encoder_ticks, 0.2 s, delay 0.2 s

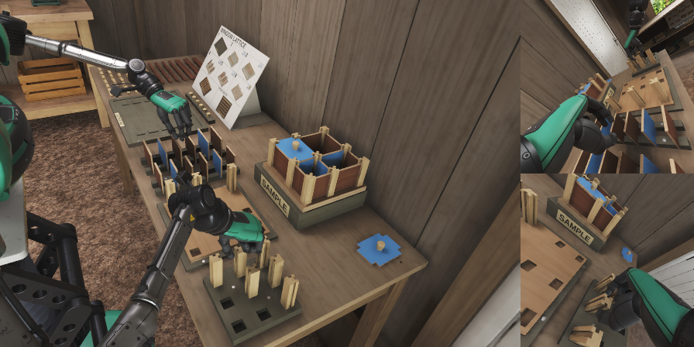R joints 24 56 -47 122 23 -69 57, 431 -194 99, 0 -1 -100, 100 1 0, 15, tips 15 25 124, 15 68 125, 7 43 74, -10 40 66, -21 39 60. L joints 33 75 -53 101 131 -37 -74, 447 244 139, 16 -31 -94, -46 82 -35, 18, tips 15 -30 124, 24 -63 125, 6 -64 125, -10 -40 66, -21 -39 60. Torso joints 362. Base. Camera 190 -638 703, 42 67 -61, 87 -48 6
2322,2689,1511,3437,2309,1264,2694,15,15,25,124,15,68,125,7,43,74,-10,40,66,-21,39,60,2420,2900,1450,3197,3536,1627,1208,18,15,-30,124,24,-63,125,6,-64,125,-10,-40,66,-21,-39,60,362,0,0,2048

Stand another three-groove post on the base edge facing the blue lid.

2320,2687,1509,3434,2305,1267,2695,10,15,29,124,15,64,126,7,43,74,-10,40,66,-21,40,59,2420,2900,1450,3196,3536,1627,1207,19,15,-30,124,24,-64,126,6,-64,126,-10,-40,66,-22,-39,60,362,0,0,2048
